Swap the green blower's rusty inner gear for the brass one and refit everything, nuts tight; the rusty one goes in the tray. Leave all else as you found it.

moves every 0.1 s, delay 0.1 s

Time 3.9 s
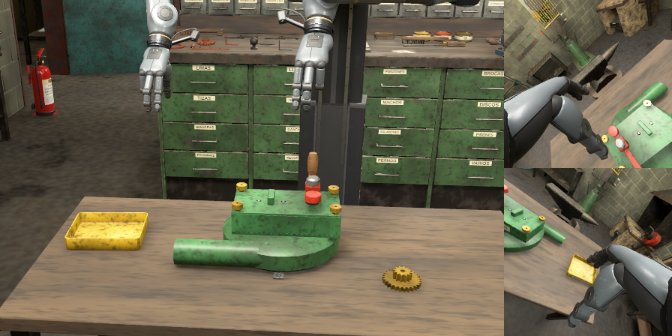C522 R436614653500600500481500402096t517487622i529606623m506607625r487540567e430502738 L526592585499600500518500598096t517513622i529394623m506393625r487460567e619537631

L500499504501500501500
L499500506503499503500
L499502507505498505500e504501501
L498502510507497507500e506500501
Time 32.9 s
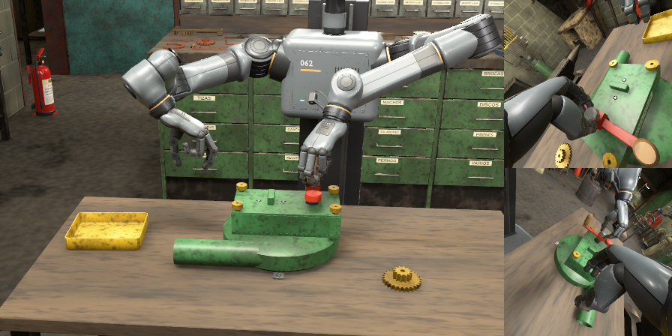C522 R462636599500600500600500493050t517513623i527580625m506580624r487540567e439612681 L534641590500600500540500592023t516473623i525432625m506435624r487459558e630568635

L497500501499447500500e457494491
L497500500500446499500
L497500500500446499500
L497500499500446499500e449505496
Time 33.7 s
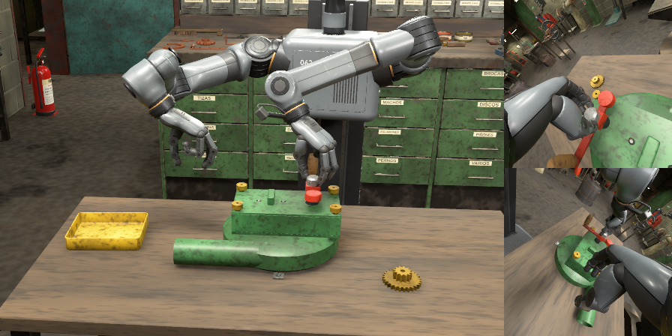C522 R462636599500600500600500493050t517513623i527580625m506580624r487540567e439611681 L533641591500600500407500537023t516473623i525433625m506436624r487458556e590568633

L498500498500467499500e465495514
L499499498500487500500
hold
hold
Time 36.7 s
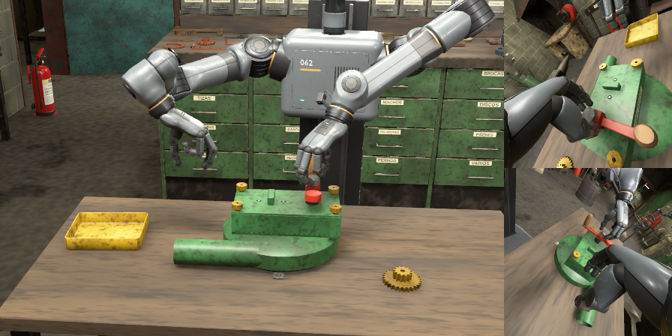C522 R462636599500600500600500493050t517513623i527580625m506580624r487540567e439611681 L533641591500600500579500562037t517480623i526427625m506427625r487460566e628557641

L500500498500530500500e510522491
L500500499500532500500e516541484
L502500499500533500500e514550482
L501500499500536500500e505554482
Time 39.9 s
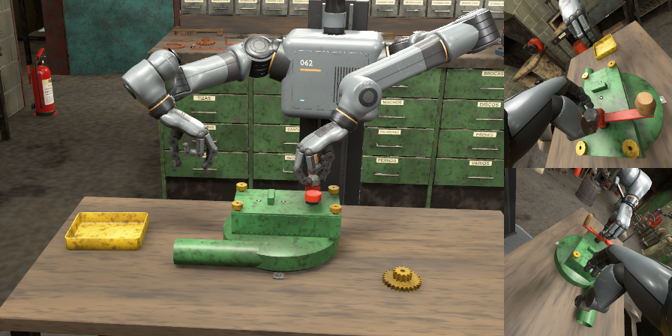C522 R462636599501600500600500493050t517513623i527580625m506580624r487540567e439611681 L533641590501600501590499544023t516474623i525433625m506435624r487459558e629560639

L499499503500468499500
L499499502500467499500r500499499
L499499502499466500500e488494501
L498499502499460500500
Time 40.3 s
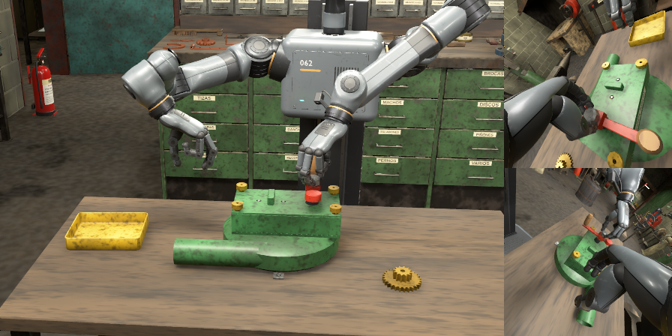C522 R462636599500600500600500493050t517513623i527580625m506580624r487540567e439612681 L533641590500600501558499582023t516473623i525433625m506435624r487458557e624553642

L498499502500452500500e468492499
L498499502500447499500
L497499501500446499500
L497499501500446499500e449500500
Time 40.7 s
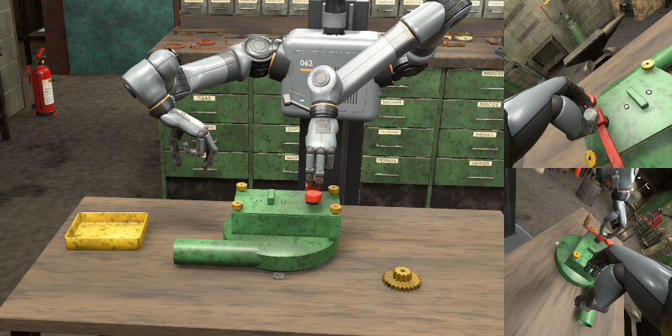C522 R462636599500600500600500493050t517513623i527580625m506580624r487540567e439612681 L533641590499600501485498599023t516474623i525433625m506435624r487458557e609551641

L497499500500446499500
L497499500500446498500
L497499499500446499500e455517499
L498499499500446499500t506482495r500499499
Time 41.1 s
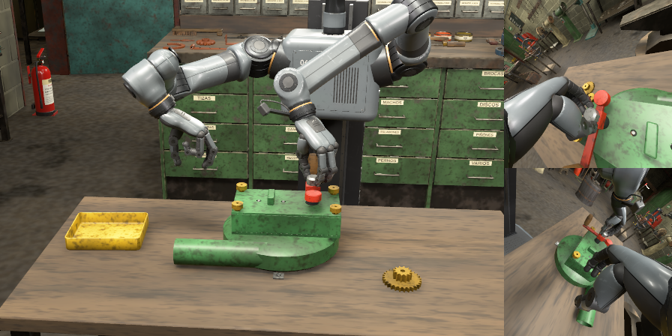C522 R462636599500600500600500493050t517513623i527580625m506580624r487540567e439611681 L533641591498600500418498558023t515474623i525433625m506435624r487458557e589555640

L498499499500447499500
L498499499500462499500
L498499499500484500500
hold
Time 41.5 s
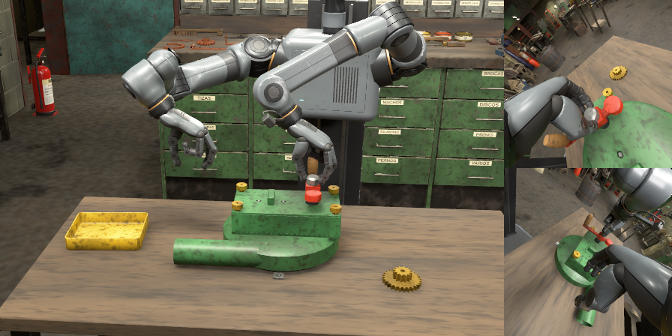C522 R462636599500600500600500493050t517513623i527580625m506580624r487540567e439611681 L533641591499600500400499508023t517473623i525433625m506435624r486457556e580563639

hold
L500500500
hold
L499500499
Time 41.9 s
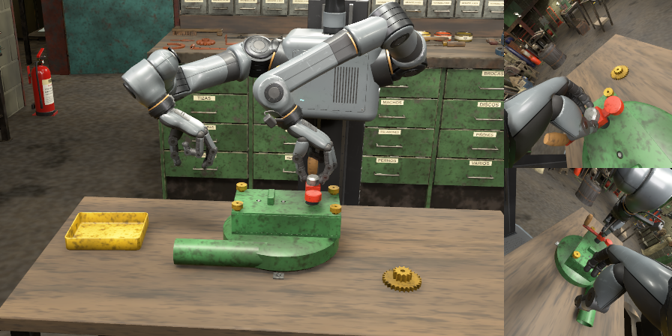C522 R462636599501600500600499493050t517513623i527580625m506580624r487540567e439611681 L533641591499600499400499508023t518473623i525433625m506436624r486457556e580563639

hold
hold
L499500498500503500500t501491498i499506498m500503499
L498499498500507500500t500499500i500501500m500501500
L498499498500512500500t500501500i500499500m500499500
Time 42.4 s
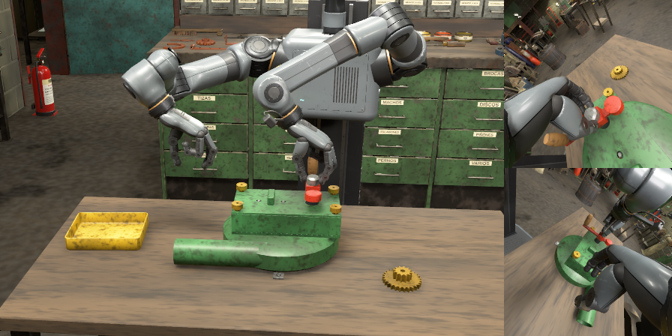C522 R462636599500600500600500493050t517513623i527580625m506580624r487540567e439611681 L533641591499600500401499511024t518474623i525432625m506435624r486457556e580562639

L498500498500520500500t500502500i500499500m500499500
L499500498500535500500t501502500i500499500m500498500
L499500500500547500500t500503500i500498500m500498499e529478503
L500499501500552500500t500504500i500496500m500496499r500502504
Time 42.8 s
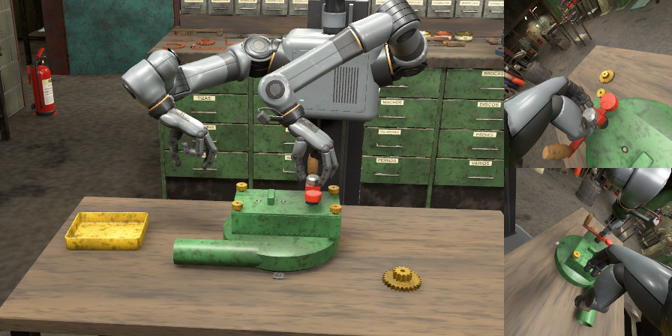C522 R462636599501600500600499493050t517513623i527580625m506580624r487540567e439611681 L533641590499600500413499549029t518476623i526430625m506431625r486457556e588556640

L500499502500553500500m500495500r500503506
L501500501500554500500t499502500r500502507e545488502
L501500500500553501500m500498501r500501506
L501500501501553501500r500500504e548500501
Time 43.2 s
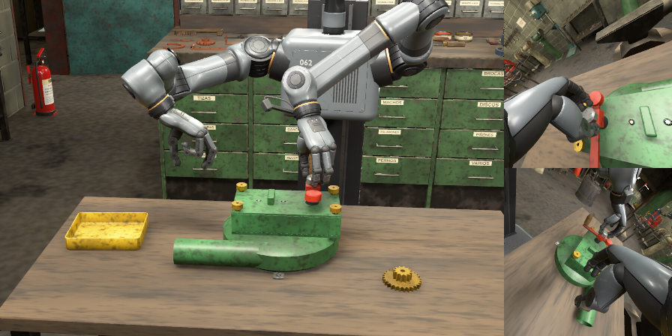C522 R462636599501600500600499493050t517513623i527580625m506580624r487540567e439611681 L532641591500600500475500597036t517479623i526427625m506427624r487460563e607551641

L501500500501553500500m500501500r500500503
L501500500500551501500m500501500e539508501
L502501499500550501500
L501500498500543501500
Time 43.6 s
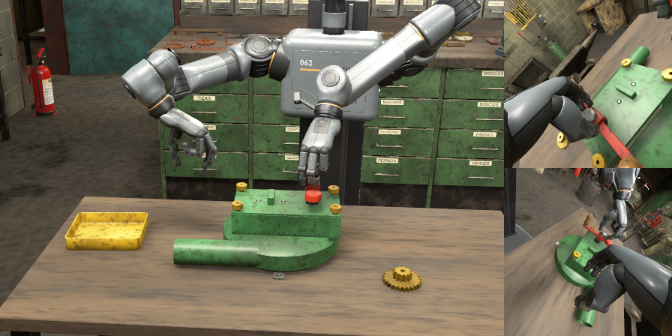C522 R462636599501600500600499493050t517513623i527580625m506580624r487540567e439611681 L533641591501600501551498586036t517479623i526427625m506427625r487460566e624554641

L501500497500534501500
L500499498500530500500
L500500499500531500500e515528488
L500500499500533500500e521548481
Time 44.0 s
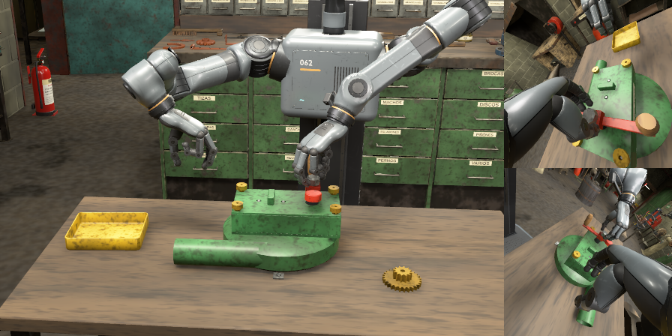C522 R462636599501600500600499493050t517513623i527580625m506580624r487540567e439611681 L533641591501600501588498548036t517479623i526427625m506427625r487460566e628560639

L502501498500534500500e516554481
L502500499500538500500e505555482
L501499500500545500500e488551481
L500499499499551500500
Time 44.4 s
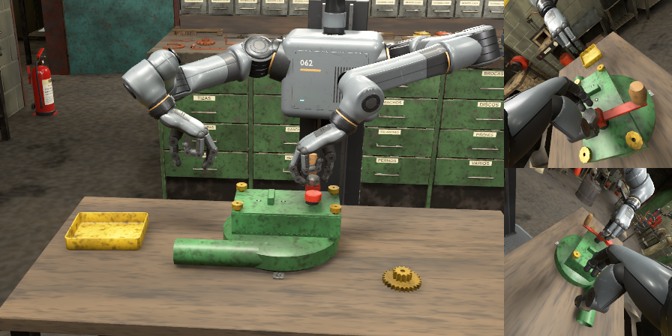C522 R462636599500600500600500493050t517513623i527580625m506580624r487540567e439612681 L534641591502600501600498495036t517479623i526427625m506427625r487460566e631582631

L499500499499554500500
L498500500500554500500e447515488
L498499500500553499500
L499499500499545499500e446500497
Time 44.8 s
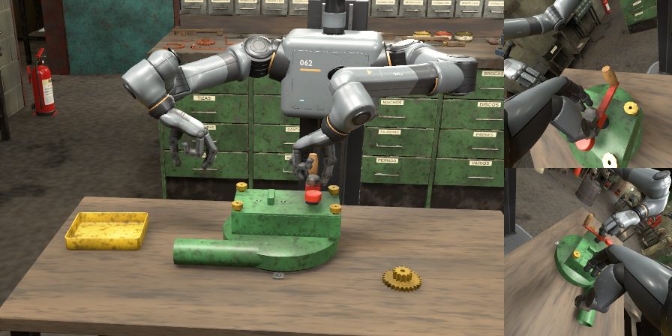C522 R462636599500600500600500493050t517513623i527580625m506580624r487540567e439611681 L533641590500600500566500425036t517479623i526427625m506427625r487460566e611591626

L499499500499525499500
hold
L501499500499501499500
hold
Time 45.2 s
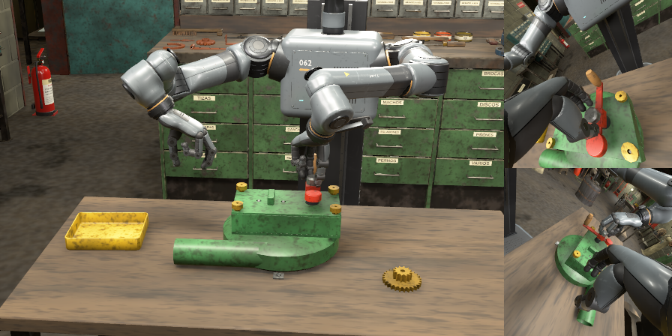C522 R462636599501600500600499493050t517513623i527580625m506580624r487540567e439611681 L533641590500600500539500408036t517479623i526427625m506427625r487460566e603590626

Lt500496500i499506499m500505500
L499500500500498500500
L500500500500496500500t500496500i499506500m500505500
L501500500500496500500t500496500i500504500m500505500
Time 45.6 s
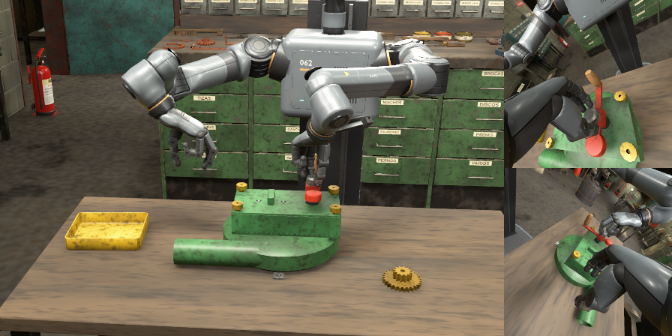C522 R462636599501600500600499493050t517513623i527580625m506580624r487540567e439611681 L533641590501600500541499409029t517476623i526431624m506431625r487460566e604590626

L501500500500494500500t500499500i500500499m500501500
L500500500500489500500t501494499i500503499m500503499r500500499
L500500500500479500500t501489498i500505499m500504498r500500497e524495501
L501500500500464500500t502487497i500506499m500505498
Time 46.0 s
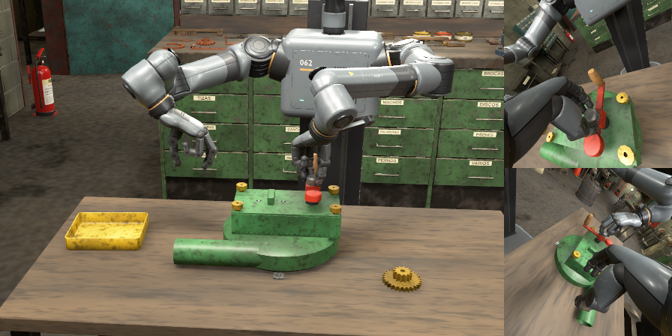C522 R462636599501600500600499493050t517513623i527580625m506580624r487540567e439611681 L533641590501600500553499415026t517475623i525432624m506434624r487460566e610590626

L501499500500452500500t502487497i499508498m500505498r500500497e549487507
L501499501500447500500t502486497i499509498m500506499r500500497
L500499501500447500500t502485496i499510498m500507498e542476515
L500499501499451501500t502483495i499511497r500500497
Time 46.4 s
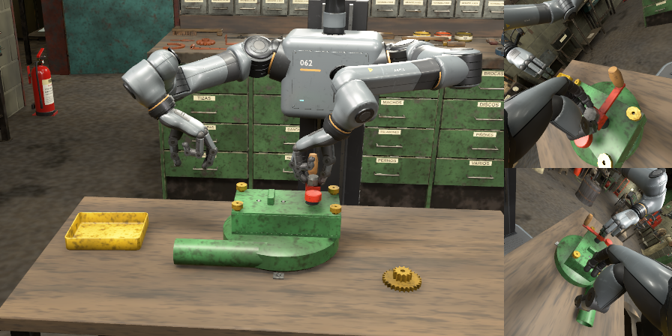C522 R462636599501600500600499493050t517513623i527580625m506580624r487540567e439611681 L533641590502600500596498471024t516473623i525432624m506435624r487460562e629582631

L499500502499455501500t503482495m500507497r500500497e515457518
L499500502500461501500e497446519
L499499501500467500500t504481495r500499498e485446519
L499499501500470500500
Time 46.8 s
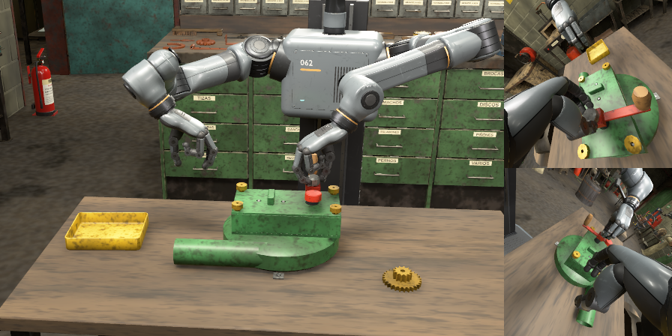C522 R462636599500600500600500493050t517513623i527580625m506580624r487540567e439611681 L533641590501600501594499534023t515474623i525433624m506436624r487460559e630562638

L499499502500470499500e480465514
L499499502500468499500r500499499
L499499502499466499500
L499499502499463499500e486495500
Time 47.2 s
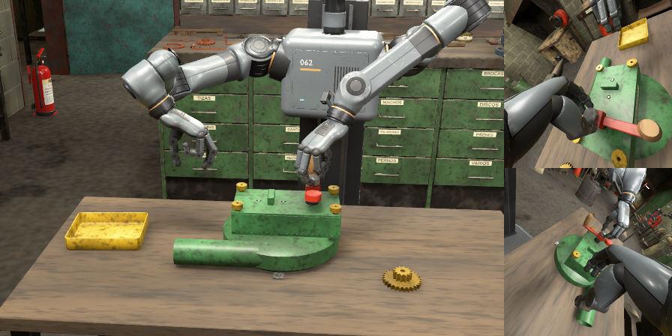C522 R462636599500600500600500493050t517513623i527580625m506580624r487540567e439611681 L533641590501600502568498574023t515473623i525433624m506435624r487458557e624553642

L498500501499456499500
L498500501499450499500e462492499
L498499500499447499500
L498499500499446499500e450497501
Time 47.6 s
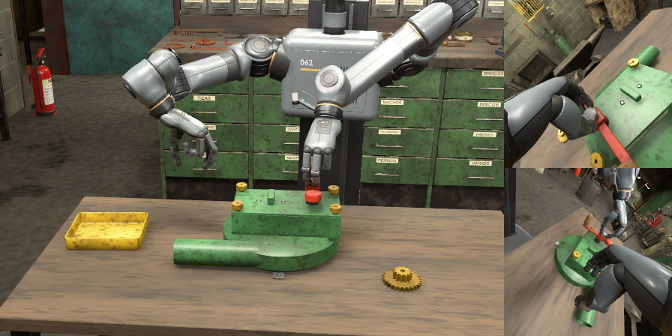C522 R462636599500600500600500493050t517513623i527580625m506580624r487540567e439611681 L533641591499600501506499600023t516473623i525433624m506435624r487458557e610550641

L498499500500446499500
L498499499500446499500e450510500
L498499499500447499500
L498499499500446499500
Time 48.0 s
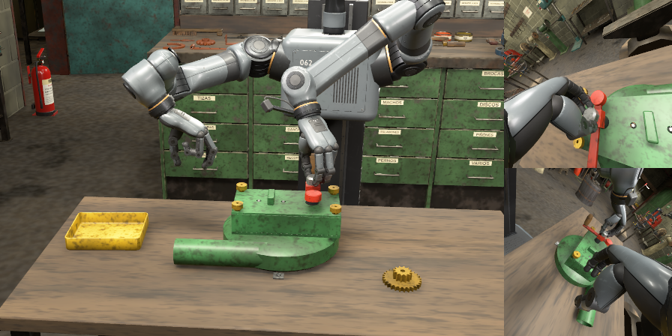C522 R462636599500600500600500493050t517513623i527580625m506580624r487540567e439612681 L533641591498600500432498573023t516473623i525433624m506435624r487458557e591554641

L498499498501446499500t505482495r500499499e461525497
L498500499501453499500
L498500499500474499500
L498499499500491499500
